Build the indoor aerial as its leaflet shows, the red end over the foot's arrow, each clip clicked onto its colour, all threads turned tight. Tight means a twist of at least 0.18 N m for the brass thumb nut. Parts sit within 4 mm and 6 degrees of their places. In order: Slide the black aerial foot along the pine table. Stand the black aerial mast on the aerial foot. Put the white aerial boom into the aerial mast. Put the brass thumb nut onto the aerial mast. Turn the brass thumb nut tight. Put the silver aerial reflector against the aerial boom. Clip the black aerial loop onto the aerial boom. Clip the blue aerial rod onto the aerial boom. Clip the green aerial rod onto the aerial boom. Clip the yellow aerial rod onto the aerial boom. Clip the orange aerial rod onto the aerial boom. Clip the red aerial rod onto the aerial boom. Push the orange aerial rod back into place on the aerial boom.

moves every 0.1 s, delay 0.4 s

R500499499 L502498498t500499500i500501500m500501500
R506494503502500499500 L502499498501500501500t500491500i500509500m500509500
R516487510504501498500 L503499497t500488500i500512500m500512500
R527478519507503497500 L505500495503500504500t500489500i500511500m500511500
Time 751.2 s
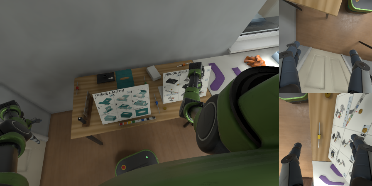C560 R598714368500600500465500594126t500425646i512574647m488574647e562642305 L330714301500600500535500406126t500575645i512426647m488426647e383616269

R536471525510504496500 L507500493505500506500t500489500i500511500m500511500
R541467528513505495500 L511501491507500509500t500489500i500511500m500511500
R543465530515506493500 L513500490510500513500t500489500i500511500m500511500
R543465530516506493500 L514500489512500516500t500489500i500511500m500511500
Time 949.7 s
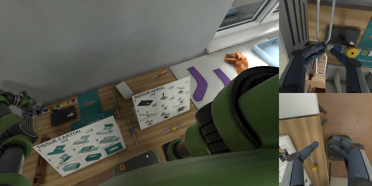C560 R612718303495599511535512407036t500473645i512526647m488526646e537655261 L332692329493600498592507538019t500521646i512486644m488486644e384621270

L503497499m500486503
L501493498i500493501m500489502
L501487497i500506498m500494500
L499478500502500501500t500505500i500506496m500501497
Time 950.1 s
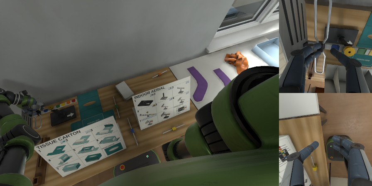C560 R612718303495599511535512407036t500473645i512526647m488526646e537655260 L334691329494600498592507538024t500521646i512481648m488481648e387623268

L497471504503499504500i500506496m500506496
L496468509506498509500m500506497
L499468513510497513500i500501499m500504498
L509470514513496517500
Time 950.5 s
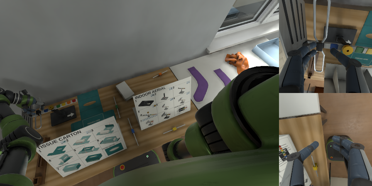C560 R613717302496599511535512407036t500473645i512526647m488526646e539655259 L337689328495600498592505538036t500521646i512469650m488468651e389625267

L522472512515496518500
L537473510516495518500
L551473507517494517500
L561473505517494514500
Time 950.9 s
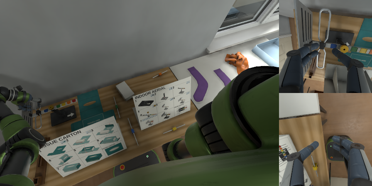C560 R613718302495599511535512407036t500473645i512526647m488526646e539655259 L335679331487599504591510540035t500526646i512475646m488474647e392628265

L566473503517494511500
L568473502516496508500
L568474501515497506500
L568474501515498504500
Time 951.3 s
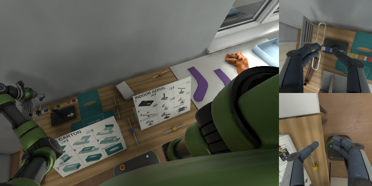C560 R613718302496599511535512407036t500473645i512526647m488526646e539655259 L342672335470594518586519547035t500526646i512475646m488475647e406641258

L568475500514499502500
L569476500514500500500
L569478500513502499500
L568479499512503498500
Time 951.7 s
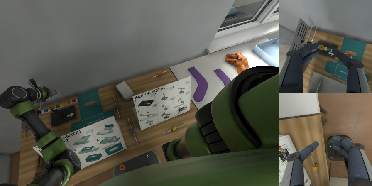C560 R613718303495599511535512407036t500473645i512526647m488526646e538655259 L366661337456583534580520556035t500526646i512475646m488475647e423650247

L568480499511505497500
L568481498510506496500
L569481498510507495500
L569482497509508495500
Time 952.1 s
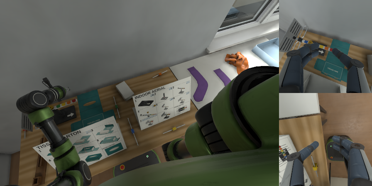C560 R613718303495599511535512407036t500473645i512526647m488526646e538655259 L389653337454576546580512560035t500526646i512475646m488475647e434654236

L569483496508509494500
L569484495508510494500
L569484495507510494500
L569485493507511494500
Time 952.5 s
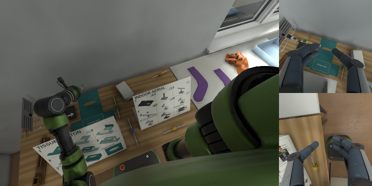C560 R613718303495599511535512407036t500473645i512526647m488526646e538655259 L411647337460572557583502556035t500526646i512475646m488475647e440655228

L569484492506512493500
L568485491506513493500
L568485490505513493500
L568487488504513493500
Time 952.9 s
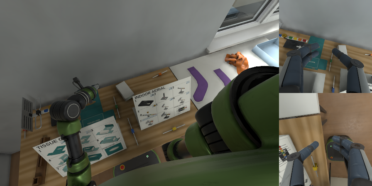C560 R613718303495599511535512407036t500473645i512526647m488526646e538655259 L432642337469569566587493548035t500526646i512475646m488475647e442655221

L568488486503514492500
L567494483502514492500
L566501481500514493500
L562513478497513494500
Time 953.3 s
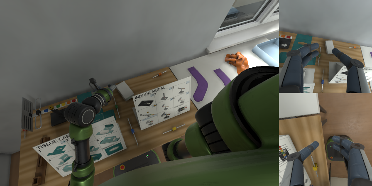C560 R613718303495599511535512407036t500473645i512526647m488526646e538655259 L455637334483566574592484535035t500526646i512475646m488475647e441655219

L555527475493511496500
L542542474490509497500
L528554474487505499500
L514561476486502500500
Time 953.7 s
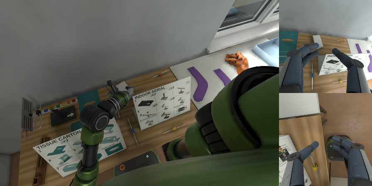C560 R613718303495599511535512407036t500473645i512526647m488526646e538655259 L478633330500564577595475521035t500526646i512475646m488475647e440655218

L503565478485499501500
L495567480485497502500
L491567481485495502500
L489568480485495503500
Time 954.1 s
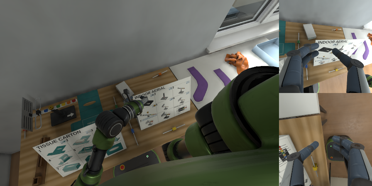C560 R613718303495599511535512407036t500473645i512526647m488526646e538655259 L495643322511570571595473512035t500526646i512475646m488475647e437655215

L488567480485494503500
L488567479485495504500
L488566479486495504500
L487567478486495504500
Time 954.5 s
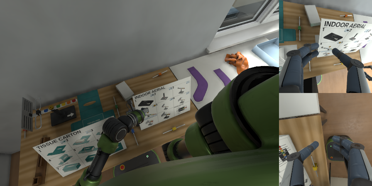C560 R613718303495599511535512407036t500473645i512526647m488526646e538655260 L496668314508582557596477518035t500526646i512475646m488475647e433654209

L487567478486494504500
L488562481487495504500
L490553486490496503500
L493539491493498502500
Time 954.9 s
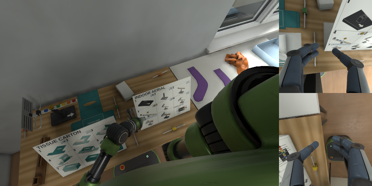C560 R613718303495599511535512407036t500473645i512526647m488526646e538655260 L492690307502591542595485527035t500526646i512475646m488475647e431653205

L496524496
hold
L499504499
hold
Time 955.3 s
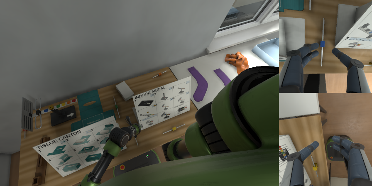C560 R613718303495599511535512407036t500473645i512526647m488526646e538655260 L488711301495596529594494534035t500526646i512475646m488475647e431653204

hold
hold
hold
hold
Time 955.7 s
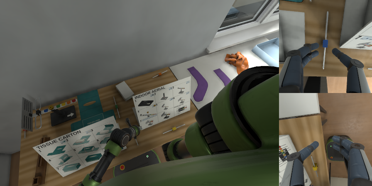C560 R613718303495599511535512407036t500473645i512526647m488526646e538655259 L487717300494597525593496535035t500526646i512475646m488475647e432653205

hold
L499500500
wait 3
L499507502
L498515504500499501500
L498524506
L497527507t500497500i500503500m500503500
L498525506t500496499i500502500m500502500
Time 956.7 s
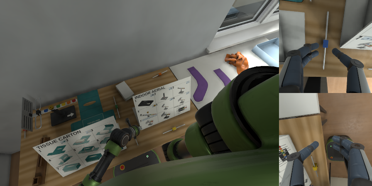C560 R613718303495599511535512407036t500473645i512526647m488526646e538655260 L487718300494597526593496535035t500526646i512475646m488475647e432653205

L498519504t500497500i500503500m500503500
L499512502t500497499
Lt500500501i500499500m500501500
Lt500501500i500501500
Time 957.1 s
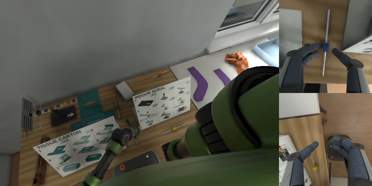C560 R613718303495599511535512407036t500473645i512526647m488526646e538655260 L487725302493597525593497536032t500525646i512476646m488476647e433654207

Lt500496500i500504500m500504500
Lt500494500m500505500
Li500505500m500505500
Lt500495500i500505500m500505500
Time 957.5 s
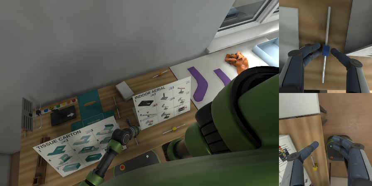C560 R613718303495599511535512407036t500473645i512526647m488526646e538655259 L486729303493596525593497536028t500523646i512477646m488478647e434654209

Lm500505500
Lt500498499i500501500m500501500
Lt500495498i500502499m500503499
Lt500492497i500505498m500505498
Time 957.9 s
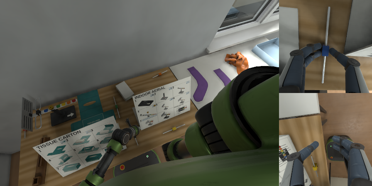C560 R613718303495599511535512407036t500473645i512526647m488526646e538655259 L486729303493596525593497536018t500518646i512482646m488482647e434654209

L499499499t500492497i500506498m500506498
L500492498t500492497i500507498m500507497
L500486496
L501482496
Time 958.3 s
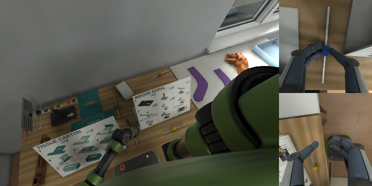C560 R613718303495599511535512407036t500473645i512526647m488526646e538655260 L486729303493596525593497536015t500516645i512483646m488484647e434654209

L500484496
L500489497
hold
hold
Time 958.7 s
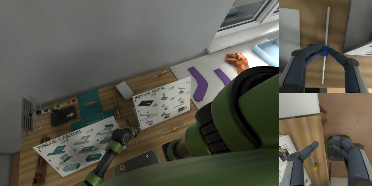C560 R613718303495599511535512407036t500473645i512526647m488526646e538655259 L486727302493596525593497536014t500515645i512484646m488484646e434654208

hold
hold
L500486505500498499500
L500472512500496497500
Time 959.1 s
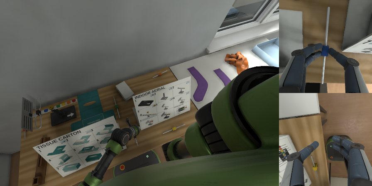C560 R613718303495599511535512407036t500473645i512526647m488526646e538655260 L487723302493596525593497536014t500515645i512484646m488484646e433654207

L499456522501494496500
L497447527501492496500
L494442531501491496500
L491439532501491496500
L488439532501491497500
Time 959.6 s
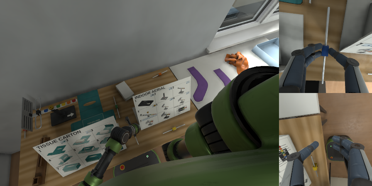C560 R613718303495599511535512407036t500473645i512526647m488526646e538655260 L487720303494597525593496538014t500515645i512484646m488484646e433654207

L485440532501490498500
L481442532501490499500
L476444532501489500500
L467452531501488501500
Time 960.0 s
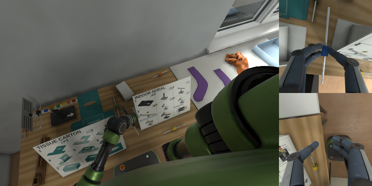C560 R613718303495599511535512407036t500473645i512526647m488526646e538655259 L485699314497597526588491547014t500515645i512484646m488484646e437655212

L457464529499487503500
L446482522498487504500
L438498514498487504500
L434510505498487503500
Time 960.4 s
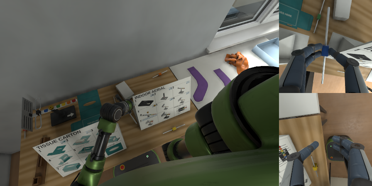C560 R613718303495599511535512407036t500473645i512526647m488526646e538655259 L479680325495596526581489557014t500515645i512484646m488484646e441655221

L434515498498487503500
L441516494498488503500
L450514492498490503500
L466510493499493502500
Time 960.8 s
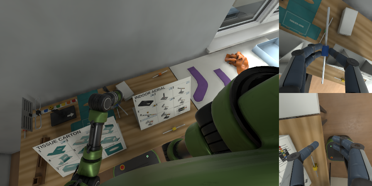C560 R613718303495599511535512407036t500473645i512526647m488526646e538655259 L461675332488597523572493569014t500515645i512484646m488484646e443655229

L479506494
L490502496500498501500
L496500498
hold
